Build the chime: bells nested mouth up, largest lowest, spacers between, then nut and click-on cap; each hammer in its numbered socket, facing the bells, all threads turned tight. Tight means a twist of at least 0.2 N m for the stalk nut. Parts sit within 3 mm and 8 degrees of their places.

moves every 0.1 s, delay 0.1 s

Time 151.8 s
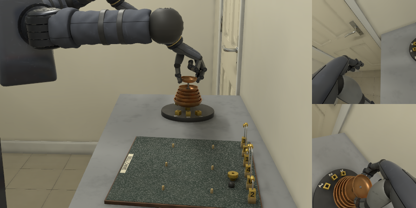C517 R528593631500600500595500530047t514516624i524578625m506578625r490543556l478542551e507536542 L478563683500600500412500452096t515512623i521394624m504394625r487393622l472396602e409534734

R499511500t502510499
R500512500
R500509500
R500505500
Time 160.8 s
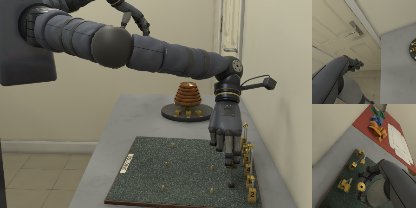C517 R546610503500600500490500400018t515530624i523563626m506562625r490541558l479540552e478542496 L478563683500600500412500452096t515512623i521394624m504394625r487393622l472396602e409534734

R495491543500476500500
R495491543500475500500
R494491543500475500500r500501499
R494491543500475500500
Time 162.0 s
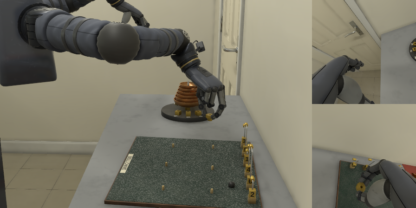C517 R539599557500600500584500446018t515530624i523563626m506562625r490543556l478541551e481541498 L478563683500600500412500453096t515512623i521394624m504394625r487393622l472396602e409534734

R494491542501476500500
R494491542501476500500
R495491543500475500500
R495491543500475500500
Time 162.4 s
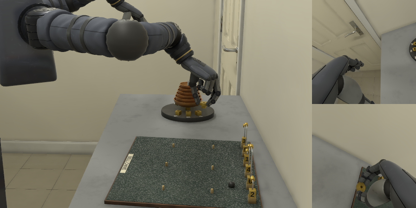C517 R536595575500600500598500480018t515530624i523563626m506562625r490543556l478541551e485540503 L478563683500600500412500452096t515512623i521394624m504394625r487393622l472396602e409534734

R495491543500475500500
R494491543501475500500
R494491542501476500500e513494517
R495491542500476500500e514492519
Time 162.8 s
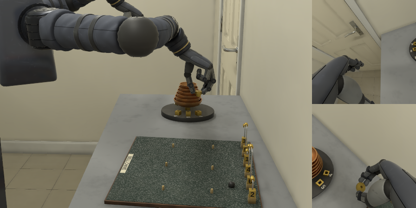C517 R533591594500600500599500517018t515530624i523563626m506562625r490543556l478541551e491539509 L478563683500600500412500452096t515512623i521394624m504394625r487393622l472396602e409534734

R495491542500475500500
R494491543500475500500
R494491543501476500500
R494494544501479500500
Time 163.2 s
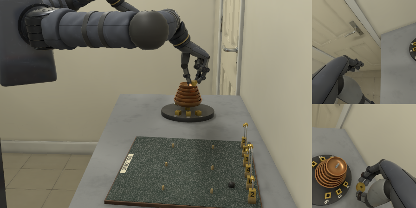C517 R531587612500600499586500551018t515530624i523563626m506562625r490543556l478541551e497536518 L478563683500600500412500452096t515512623i521394624m504394625r487393622l472396602e409534734

R495497544500483500500
R495501537500490500500e513495528
R496504526
R498503513501499500500
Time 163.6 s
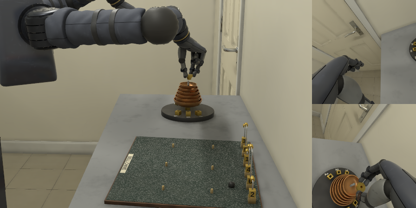C517 R528587629500600499574500568018t515530624i523563626m506562625r490543556l478541551e503535530 L478563683500600500412500452096t515512623i521394624m504394625r487393622l472396602e409534734

hold
R500500499
hold
hold
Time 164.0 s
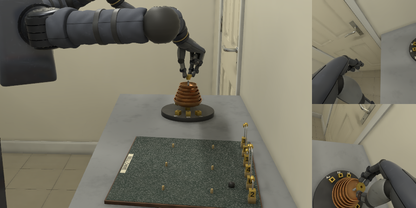C517 R528588631500600500573500568018t515530624i523563626m506562625r490543556l478541551e504535533 L478563683500600500412500453096t515512623i521394624m504394625r487393622l472396602e409534734

R500502500
R500504500
R500506500
R500505500
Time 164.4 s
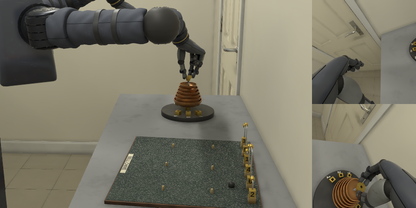C517 R528589631500600500573500568018t515530624i523563626m506562625r490543556l478541551e504535533 L478563683500600500412500452096t515512623i521394624m504394625r487393622l472396602e409534734

R500503500
hold
hold
R500504499
R500509499
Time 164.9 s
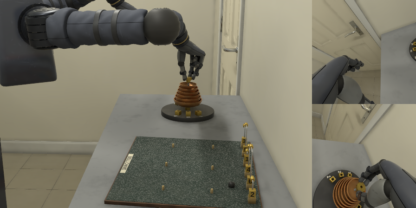C517 R528590631500600500573500568018t515530624i523563626m506562625r490543556l478541551e504536533 L478563683500600500412500452096t515512623i521394624m504394625r487393622l472396602e409534734

R500510500
R500507500
R500503500
R499501500
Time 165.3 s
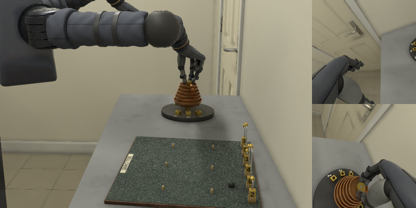C517 R528593631500600500573500568018t515530624i523563626m506562625r490543556l478541551e504538533 L478563683500600500412500452096t515512623i521394624m504394625r487393622l472396602e409534734

hold
hold
R500500500500510500500
R500500500500522500500
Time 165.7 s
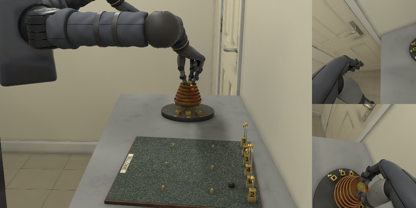C517 R528594631500600500574500567018t515530624i523563626m506562625r490543556l478541551e504538533 L478563683500600500412500452096t515512623i521394624m504394625r487393622l472396602e409534734

R499500500500535500500
R500500500500544500500e509496535
R500501500500549500500
R500500500499550500500
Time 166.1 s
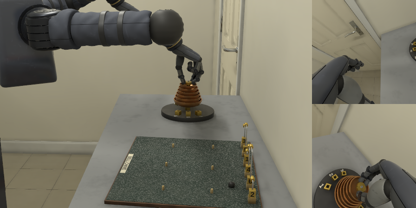C517 R528594631500600501598500519018t515530624i523563626m507562625r490543556l478541551e507538543 L478563683500600500412500452096t515512623i521394624m504394625r487393622l472396602e409535734

R500500500499550500500e506502547
R499501500500549500500e502490546
R499501500500549500500e498475545
R499500500499549500500e494470544
